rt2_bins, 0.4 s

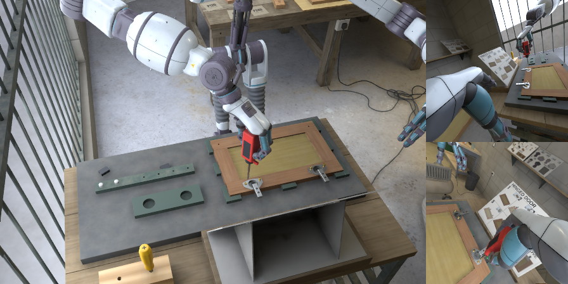R 671 -202 230, 1 0 -100, 84 54 0, 36, tips 24 29 153, 28 86 154, 6 86 154. L 713 318 192, -4 -42 -91, -55 76 -33, 119, tips 21 14 152, 30 -130 154, 6 -130 154. Base. Camera 1407 -521 1078, -67 18 -72, 26 96 0

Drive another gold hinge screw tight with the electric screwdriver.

0 128 148 129 129 129 80 211 128 128 128 128 128 128 128 128 128 128 128 128 128 128 128 0 128 128 128 128 128 128 128 128 128 128 128 128
